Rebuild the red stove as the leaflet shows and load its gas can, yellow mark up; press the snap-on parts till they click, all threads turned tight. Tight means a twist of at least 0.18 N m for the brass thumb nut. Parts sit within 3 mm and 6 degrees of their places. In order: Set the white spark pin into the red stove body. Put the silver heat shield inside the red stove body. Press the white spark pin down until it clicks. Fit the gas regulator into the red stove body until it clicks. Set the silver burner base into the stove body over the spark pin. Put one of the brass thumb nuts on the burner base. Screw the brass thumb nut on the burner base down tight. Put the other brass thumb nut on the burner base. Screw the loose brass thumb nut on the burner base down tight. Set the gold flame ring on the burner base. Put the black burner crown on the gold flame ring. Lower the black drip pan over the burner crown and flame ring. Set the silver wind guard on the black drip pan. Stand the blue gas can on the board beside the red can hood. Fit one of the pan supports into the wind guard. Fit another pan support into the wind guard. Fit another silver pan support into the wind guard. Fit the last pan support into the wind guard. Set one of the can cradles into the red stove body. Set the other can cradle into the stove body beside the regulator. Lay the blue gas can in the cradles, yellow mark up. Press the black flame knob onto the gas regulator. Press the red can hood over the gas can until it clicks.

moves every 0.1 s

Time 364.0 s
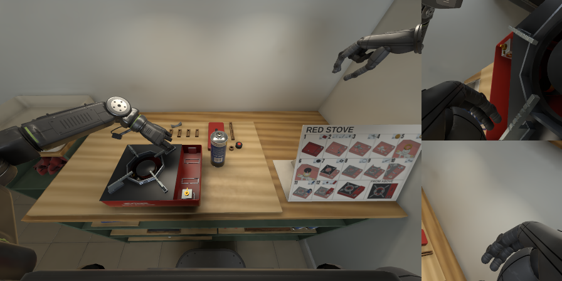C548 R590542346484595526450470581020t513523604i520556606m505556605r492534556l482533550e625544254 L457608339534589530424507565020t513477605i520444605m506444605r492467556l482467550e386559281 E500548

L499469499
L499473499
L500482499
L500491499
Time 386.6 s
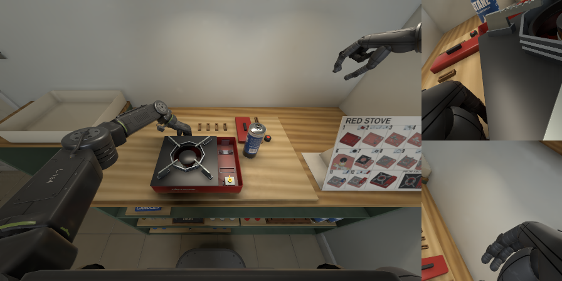C548 R590542346484595526450470581020t513523604i520556606m505556605r492534556l482533550e625543254 L469635367504598480402500479005t513474604i514450605m506463560r492466554l482467549e424573305 E500548

Lt501488496i501511496m500500497l501500498
Lm500500497r500500498l501500498
Lt501489497r500500498
Li502511497m500500497r500500498l500500498
hold
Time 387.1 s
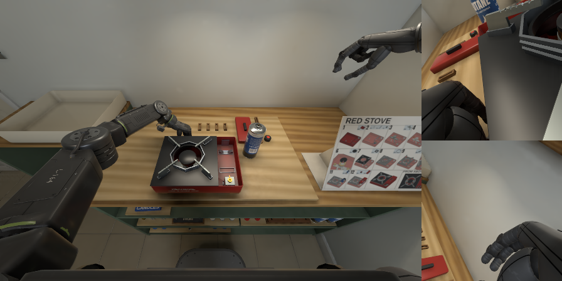C548 R590542346484595526450470581020t513523604i520556606m505556605r492534556l482533550e625543254 L469635367504598480402500479005t513473604i513450605m506463557r492466551l483467546e424573305 E500548

L499498499m500500497r500500498l500500498
L499489499
L499480499500500499500e496488501
L497471500499499498500m500499498r500499498l500499499
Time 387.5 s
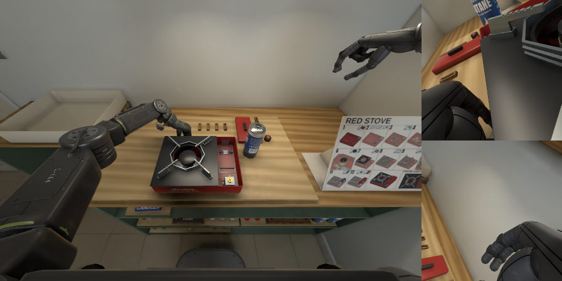C548 R590542346484595526450470581020t513523604i520556606m505556605r492534556l482533550e625543254 L469632367504598480402500479004t513473604i514450605m506463554r492466549l482467545e423571305 E500548

L495465502498496495500
L491455506496491490500
L487445510493487484500
L484439513492484480500r500499499l500499499
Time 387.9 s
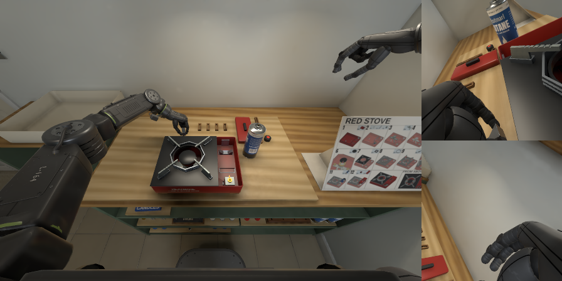C548 R590542346484595526450470581020t513523604i520556606m505556605r492534556l482533550e625544254 L467618369516596477405508470005t513473604i514450605m506462553r492465548l482466544e418566304 E500548

L483436513491483478500e490488498
L486437512491481477500e487487497
L492442510490481478500e485490493
L510456505492481483500e482498492
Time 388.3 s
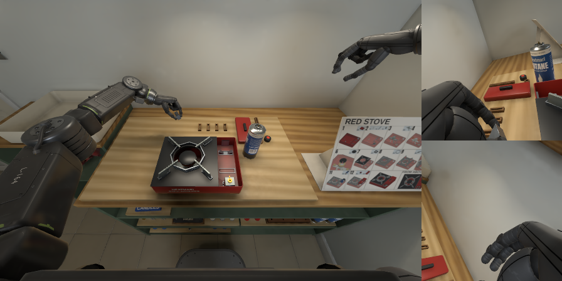C548 R590542346484595526450470581020t513523604i520556606m505556605r492534556l482533550e625544254 L464597374545585473418527449005t513473604i514450605m506462553r492464547l482465543e413563303 E500548

L529473498493483490500
L547491489495486496500
L556504481496488501500
L560509472498487507500
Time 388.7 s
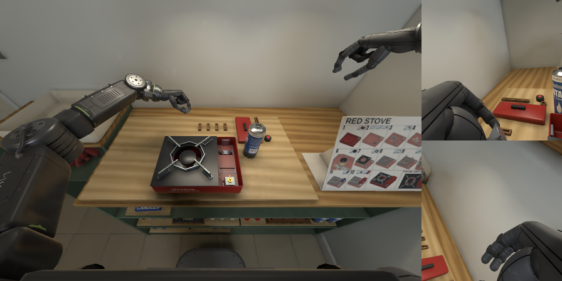C548 R590542346484595526450470581020t513523604i520556606m505556605r492534556l482533550e625544254 L477591372556580476431528433005t513473604i514450605m506462553r492464547l482465543e408562300 E500548

L560508464499485511500e493470498
L557504456500483514500e500444500
L553500451500483515500e518415502
L543498455500485513500e537403501
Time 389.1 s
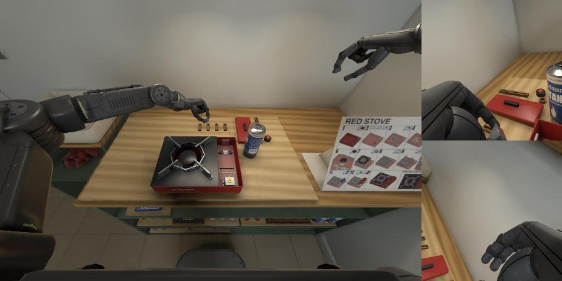C548 R590542346484595526450470581020t513523604i520556606m505556605r492534556l482533550e625544254 L497594359546588485441518421005t513473604i514450605m506462553r492464547l482465543e408546299 E500548

L531498462500488510500
L522499469499490509500e539441496
L521499471499490509500e525474499
L529498465499486512500
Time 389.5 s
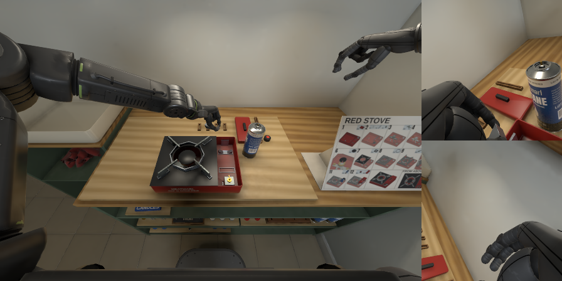C548 R589542346483595526450469581020t513523604i520556606m505556605r492534556l482533550e624544255 L507593348536593490450510414005t513473604i514450605m506462553r492464547l482465543e420522299 E500548

L537499459500483514500
L542508454501480516500e553495512
L540521455501478515500e559511517
L529539464500479512500e553529520
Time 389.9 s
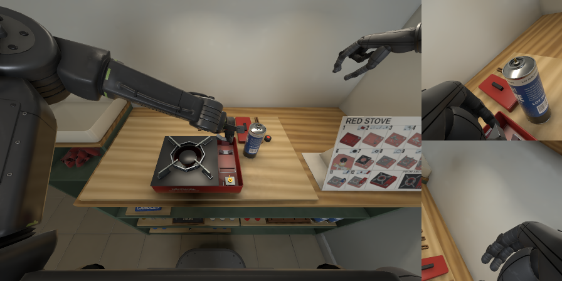C548 R590542346484595526450470581020t513523604i520556606m505556605r492534556l482533550e625544255 L520596334521598497469503405005t513473604i514450605m506462553r492464547l482465543e436521302 E500548

L516554475499481507500e540548522
L504563484498483504500t502489497e531554519
L499565489498484503500e528551514
L497557491499487502500
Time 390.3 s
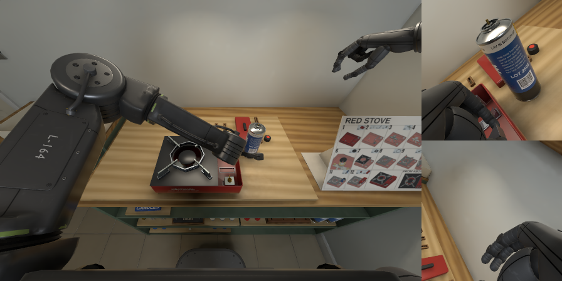C548 R589542346484595526450470581020t513523604i520556606m505556605r492534556l482533550e625543255 L524616327514599498490500401005t513473604i514450605m506462553r492464547l482465543e448537309 E500548

L499546493500490502500
L499528495500493501500
hold
hold
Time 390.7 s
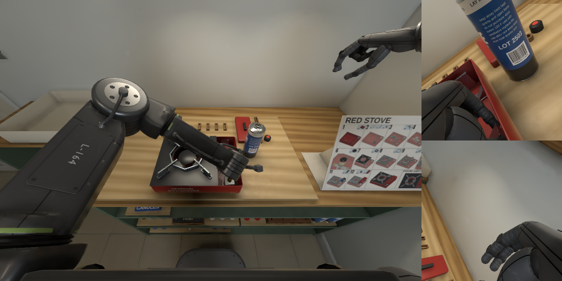C548 R589541346484595526450470581020t513523604i520556606m505556605r492534556l482533550e624543255 L523628325513599499500499400005t514473604i514450605m506462553r492464547l482465543e453546310 E500548

L498500499
hold
hold
L499499499502501501500
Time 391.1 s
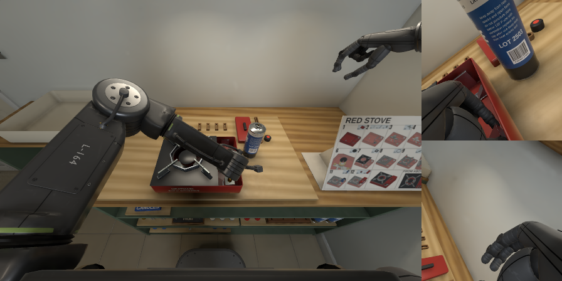C548 R589541346484595526450470581020t513523604i520556606m505556605r492534556l482533550e625543255 L523628325513599499500499400005t514473604i514450605m506462553r492464547l482465543e453546310 E500548

L499500499503501501500
L498503499503501501500
L499506499
L499508499
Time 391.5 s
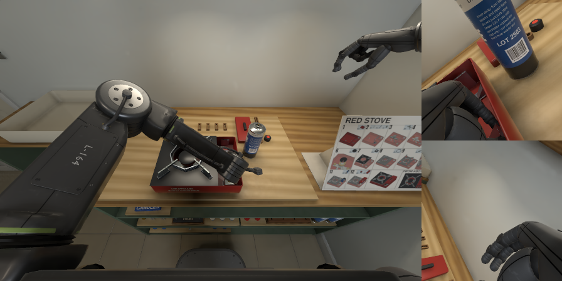C548 R589541346484595526450470581020t513523604i520556606m505556605r492534556l482533550e625543255 L523630325511599502499502400005t514473604i514450605m506462553r492464547l482465543e454547310 E500548

L499508499
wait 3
Lt501492498i501509497
Lt500497499i500503499
Lt500501500i500499500
Lt500502500i500499500
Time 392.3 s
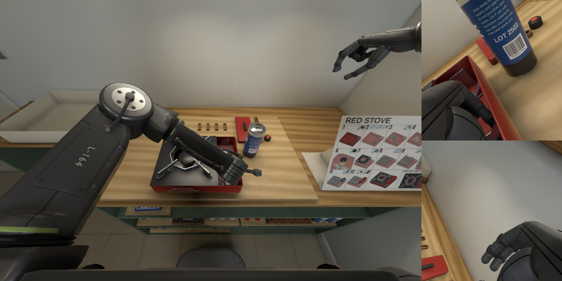C548 R589541346484595526450470581020t513523604i520556606m505556605r492534556l482533550e625543255 L523631325511599502499502400007t514474604i513448606m506462553r492464547l482465543e454548310 E500548

Lt500502500i500498500
Lt500503500i500498500
Lt500505500i500494500m500500501r500501501l500501501
Lt500503500i500494499m500501505r500502503l500501503
Lt499502500i499496499m500502506r500501505
